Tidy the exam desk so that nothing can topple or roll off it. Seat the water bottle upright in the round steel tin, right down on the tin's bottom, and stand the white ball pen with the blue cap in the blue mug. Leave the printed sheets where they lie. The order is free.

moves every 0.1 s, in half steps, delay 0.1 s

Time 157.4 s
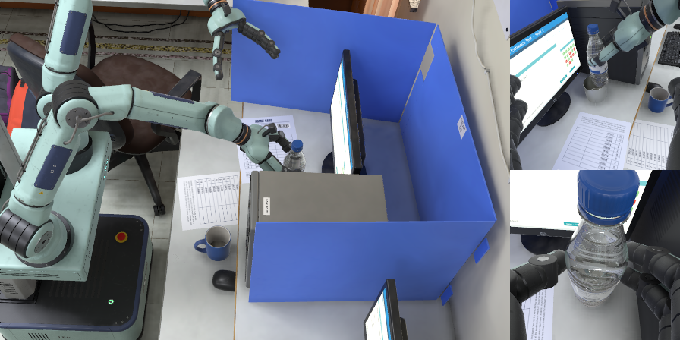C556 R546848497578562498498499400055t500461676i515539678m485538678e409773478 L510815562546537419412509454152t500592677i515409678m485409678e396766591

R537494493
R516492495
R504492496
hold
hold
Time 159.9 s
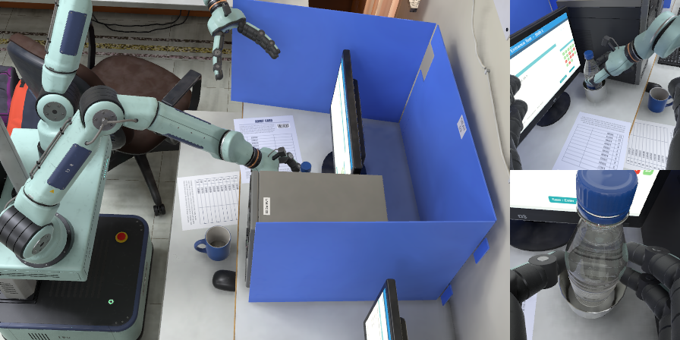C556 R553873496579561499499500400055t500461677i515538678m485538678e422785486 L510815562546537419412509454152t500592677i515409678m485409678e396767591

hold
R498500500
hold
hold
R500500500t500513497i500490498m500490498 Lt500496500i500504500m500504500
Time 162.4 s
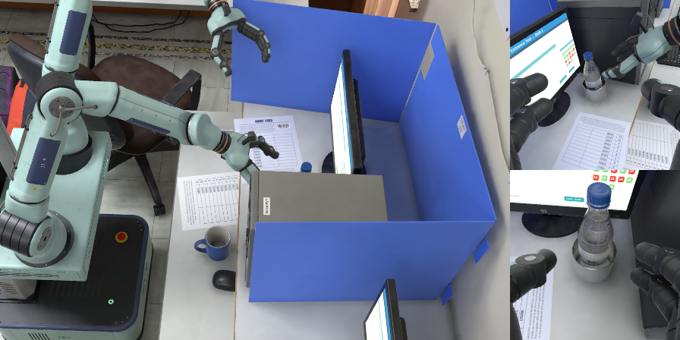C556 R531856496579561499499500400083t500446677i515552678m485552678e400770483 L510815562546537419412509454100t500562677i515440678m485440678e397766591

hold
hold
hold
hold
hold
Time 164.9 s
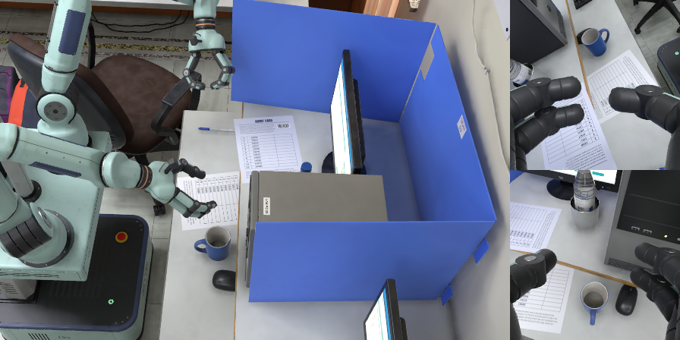C556 R482843467578560520525501403083t500446677i515552678m485552678e354755439 L482843560508566425409536522024t500525658i515478660m485478660e396766591

R495496471498496500500 L492514501506506499500t500500501i500498501m500498501
R495498471500496500500 L492514499504506496500
R494498473500496500500 L492512499504508496500t500500501
R496496480500496500500 L494508503504506498500
R497496484 L496506502504504498500
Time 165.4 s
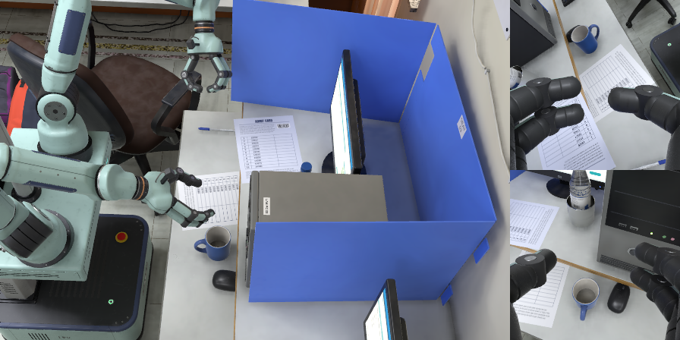C556 R481842460577559523529500404083t500446677i515552678m485552678e353756425 L480847560505569428412537529024t500524659i515478660m485478660e396766591

R497498486500498500500e500510460 L496506500
R497502488500498500500e501510464 L496506502502504498500
R497502488500498500500e499508468 L496506504
R499498486e497508472 L496506502504504500500
R497496486500498500500e496508474 L496506502504504498500
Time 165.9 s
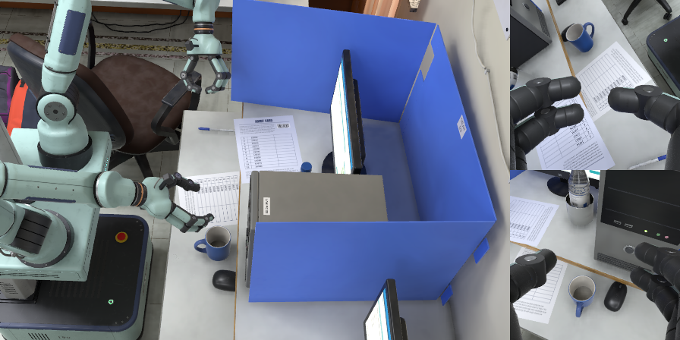C556 R480842456577559525531501405083t500446677i515552678m485552678e353758414 L479848560504570429413537532024t500524659i515477660m485477660e396766591

R497500488500496500500e496508474 L496506500
R497500486e496508476 L496506500502502498500
R497498486500498498500e496510476 L496506502502504500500
R497498486e496510476 L496506502502504498500
R497500488500498500500e496510476 L496508502502504498500
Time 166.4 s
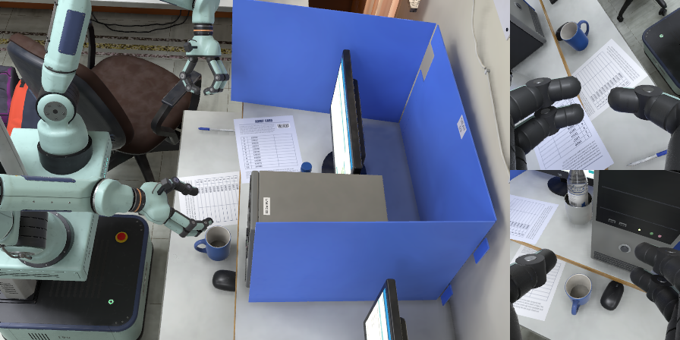C556 R480842453576559527533500406083t500446677i515552678m485552678e352761407 L478850561502572431414537536024t500524659i515477660m485477660e396766591

R497500488e498510476 L496506502502504498500
R499498488500498500500e496510478 L498506502504504500500
R499498486500496500500e496510478 L498506500
R497498486e496510478 L496506500502504498500
R497500486500498500500 L494508501502504498500
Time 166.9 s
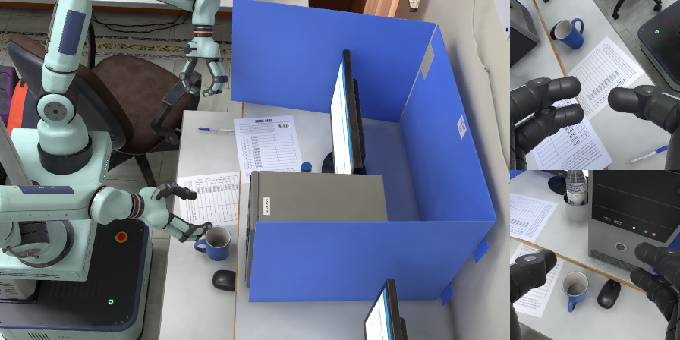C556 R479842449576559529535501406083t500446677i515552678m485552678e351763401 L477852561501574432416537539024t500524659i515477660m485477660e396766591

R496500480500496500500 L494510503504506498500
R494498473500494500500 L496514504506506497500
R493498469500494500500 L494514503506508497500
R495498469500494500500 L493514505506508497500
R495498471500494500500 L493516505504508498500
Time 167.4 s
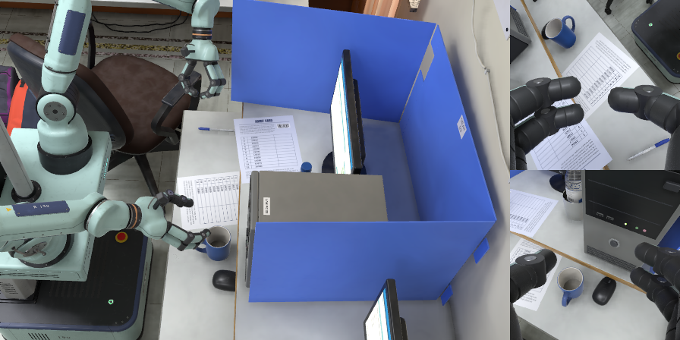C556 R478841443575558532539500408083t500446677i515552678m485552678e349769390 L475855562499577436419537546024t500524659i515477660m485477660e396766591

R495498469500494500500 L494516503504508498500
R495498467500496500500 L491516505506508497500
R494498459500494500500 L491520507509510495500
R489496441500490500500e477572426 L491532513513516493500
R485494424500486498500e474596411 L489540515515522493500
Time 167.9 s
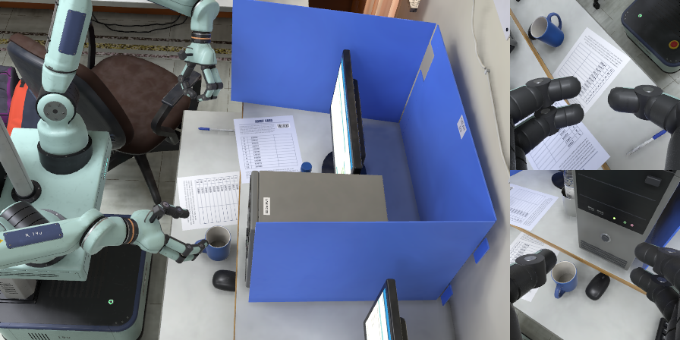C556 R476841434573558536544500410083t500446677i515552678m485552678e346779377 L473860564496580440425537555024t500524659i515477660m485477660e397766591

R485496420500484498500e475604415 L488548519517526491500
R487496425500486500500e482598428 L490554527521528490500
R490498437500488500500e491588443 L493558532523528488500
R490496451500492500500e498574456 L495558532523530488500
R495498471500496500500e502546474 L495560532521530490500
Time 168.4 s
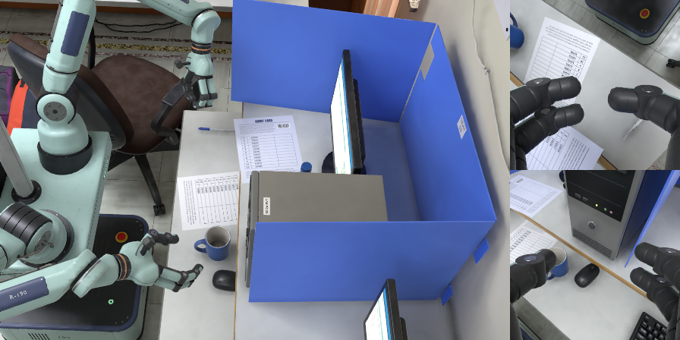C556 R472840415569557546555500417083t500446677i515552678m485552678e341804357 L470874571491590457444531577024t500524659i515477660m485477660e400767590

Re503518490 L499560532521530488500
L499560532523530488500
L500560528523530488500
L502560524523530488500
R500500500 L504562524523530488500
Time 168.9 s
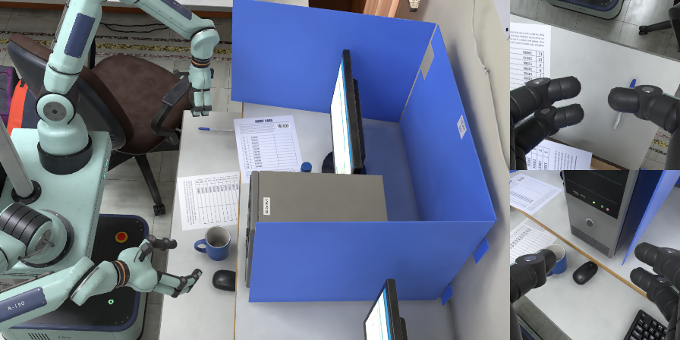C556 R472840413568557546556500417083t500446677i515552678m485552678e341811353 L470890579491597477471519594024t500524659i515477660m485477660e405769590

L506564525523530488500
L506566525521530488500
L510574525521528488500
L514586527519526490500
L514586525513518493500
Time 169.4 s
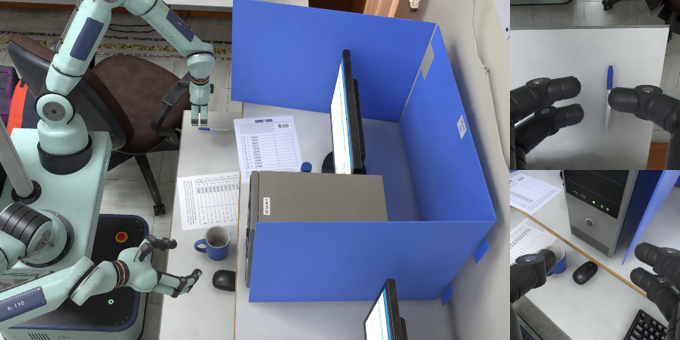C556 R472840413568557546556500417083t500446677i515552678m485552678e341811353 L472909587497600498499502600024t500524659i515477660m485477660e413773588

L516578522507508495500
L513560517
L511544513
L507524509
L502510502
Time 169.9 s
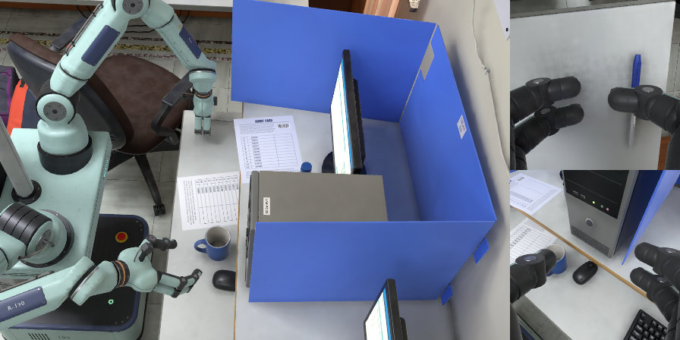C556 R472840413568557546556500417083t500446677i515552678m485552678e341811353 L476926591500600502505498600025t500524659i515477660m485477660e426782588

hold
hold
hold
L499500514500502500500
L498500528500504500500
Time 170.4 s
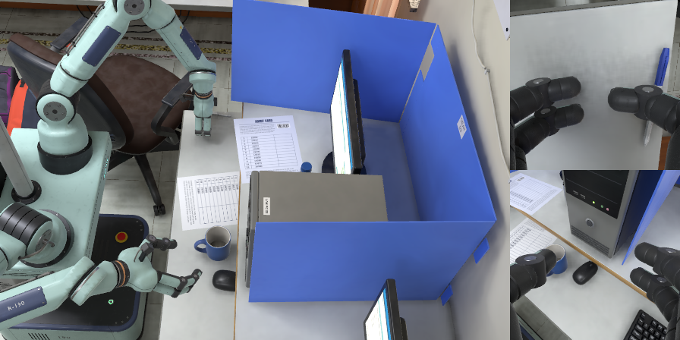C556 R472840413568557546556500417083t500446677i515552678m485552678e341811353 L476926592500600502505498600025t500524659i515477660m485477660e427782588

L494500546500506500500
L493500558500508500500
L492500566500508500500
L492500564500508500500
L494500550500508500500
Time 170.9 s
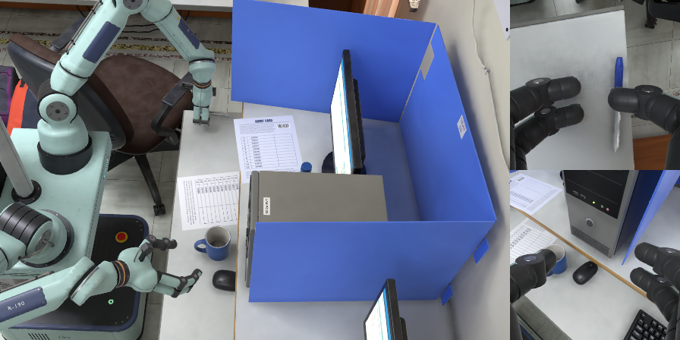C556 R472840413568557546556500417083t500446677i515552678m485552678e341811353 L474926605500600502511498599025t500524659i515477660m485477660e424784595

L495500534
L496500518500502500500
hold
hold
hold
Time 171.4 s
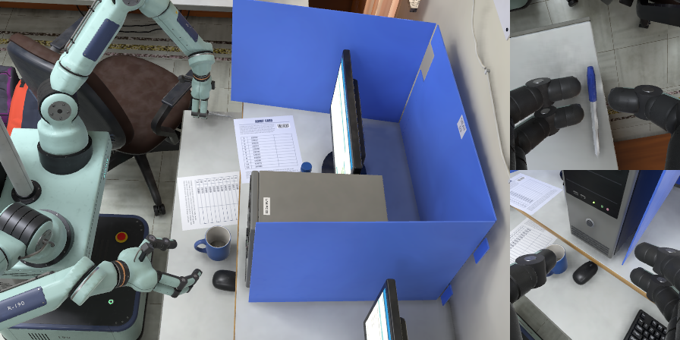C556 R472840413568557546556500417083t500446677i515552678m485552678e341811353 L473926612500600502514498599025t500524659i515477660m485477660e422785600

L500512498e511504491
L500522498e519510494
L500526496
L498520498
L497512492500498500500
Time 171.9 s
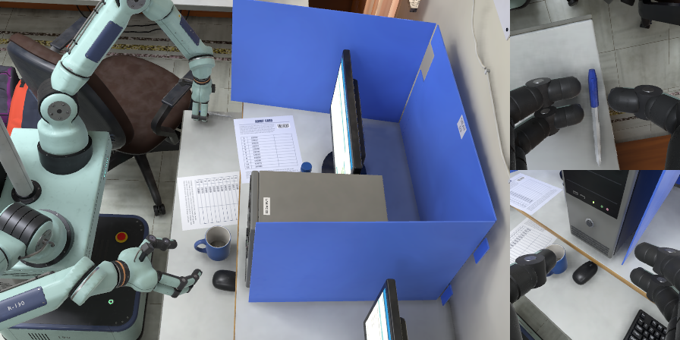C556 R472840413568557546556500417083t500446677i515552678m485552678e341811353 L473931611500600502514498599025t500524659i515477660m485477660e425786599

L499502486500496500500
L500500480500490500500
L498500478500484500500
L500500480500482500500
L501498484500482500500
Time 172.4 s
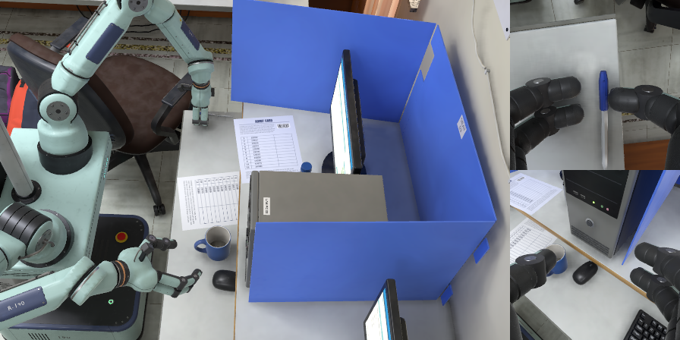C556 R472840413568557546556500417083t500446677i515552678m485552678e341811353 L472932607500600502505498600025t500524659i515477660m485477660e427787597

L501500486500484500500
L501500490500488500500
L501500494
hold
hold
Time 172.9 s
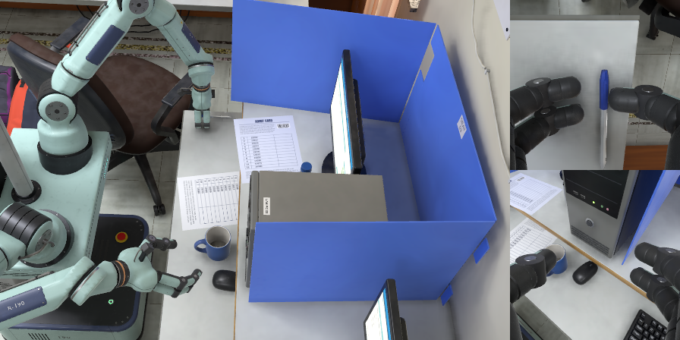C556 R472840413568557546556500417083t500446677i515552678m485552678e341811353 L473931604500600502495498600025t500524659i515477660m485477660e428786594

L497500506500506500500
L497502512500512500500
L499506512500510500500
L499510508
L500508504
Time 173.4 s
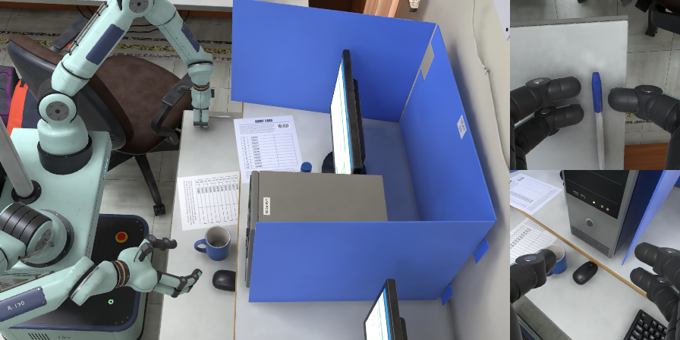C556 R472840413568557546556500417083t500446677i515552678m485552678e341811353 L473932606500600502501498600024t500524659i515477660m485478660e427786595

hold
hold
Lt500496500i500503501m500503501
L500508502t500494500i500504501m500504501
Li500504501m500504501
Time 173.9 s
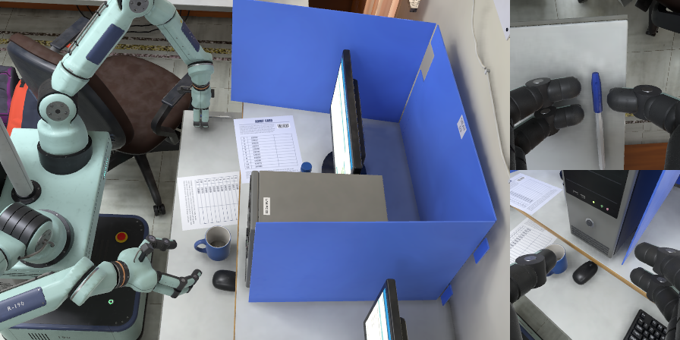C556 R472840413568557546556500417083t500446677i515552678m485552678e341811353 L473932606500600502501498600021t500522659i515478660m485478660e427787596

Lt500497500i500504501m500504501
Lt500497500i500504500m500504500
Li500504501m500504501
Lt500497500i500504501m500504501
Lt500497500i500504501m500504501
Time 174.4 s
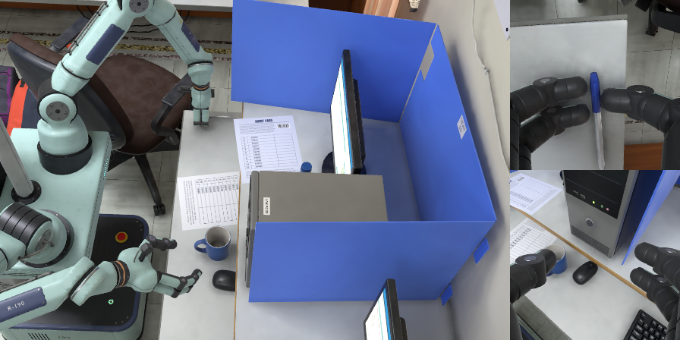C556 R472840413568557546556500417083t500446677i515552678m485552678e341811353 L473932606500600502501498600010t500517658i515484659m485484659e427787596

Lt500497500i500504500m500504500
Lt500501500i500504500m500504500
Lt500500499i500500501m500500501
Lt500499499i500501500m500501500
Li500499500m500499500
